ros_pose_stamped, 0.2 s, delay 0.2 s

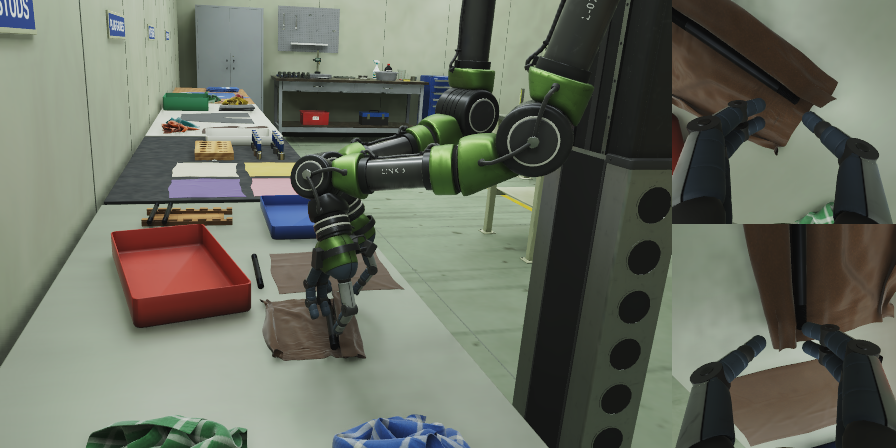R 349 -127 863, 13 -2 -99, 98 -14 13, 40, tips 0 -29 146, 12 28 146, -12 28 147. L 411 44 878, 4 -9 -100, -36 93 -10, 40, tips 0 29 145, 12 -28 146, -12 -28 147. Base. Camera 609 937 1316, -21 -93 -29, -98 21 4
right_pose: {position: {x: 0.3495, y: -0.1267, z: 0.8630}, orientation: {x: 0.752, y: 0.655, z: 0.044, w: 0.049}}
right_gripper: {position: 0.0396}
right_thumb: {thumb_x: 0.0000, thumb_y: -0.0288, thumb_z: 0.1456}
right_index: {index_x: 0.0115, index_y: 0.0277, index_z: 0.1465}
right_middle: {middle_x: -0.0115, middle_y: 0.0279, middle_z: 0.1466}
left_pose: {position: {x: 0.4113, y: 0.0444, z: 0.8783}, orientation: {x: -0.184, y: 0.982, z: -0.049, w: 0.009}}
left_gripper: {position: 0.0405}
left_thumb: {thumb_x: 0.0000, thumb_y: 0.0292, thumb_z: 0.1453}
left_index: {index_x: 0.0115, index_y: -0.0283, index_z: 0.1465}
left_middle: {middle_x: -0.0115, middle_y: -0.0284, middle_z: 0.1466}
base: {forward: 0.0000, left: 0.0000, turn_left: 0.000}

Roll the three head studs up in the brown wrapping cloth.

right_pose: {position: {x: 0.3504, y: -0.1269, z: 0.8569}, orientation: {x: 0.752, y: 0.656, z: 0.046, w: 0.050}}
right_gripper: {position: 0.0401}
right_thumb: {thumb_x: 0.0000, thumb_y: -0.0293, thumb_z: 0.1457}
right_index: {index_x: 0.0115, index_y: 0.0282, index_z: 0.1465}
right_middle: {middle_x: -0.0115, middle_y: 0.0283, middle_z: 0.1467}
left_pose: {position: {x: 0.3980, y: 0.0541, z: 0.8813}, orientation: {x: -0.341, y: 0.937, z: -0.069, w: 0.023}}
left_thumb: {thumb_x: 0.0000, thumb_y: 0.0295, thumb_z: 0.1453}
left_index: {index_x: 0.0115, index_y: -0.0281, index_z: 0.1465}
left_middle: {middle_x: -0.0115, middle_y: -0.0282, middle_z: 0.1466}
base: {forward: 0.0000, left: 0.0001, turn_left: 0.000}
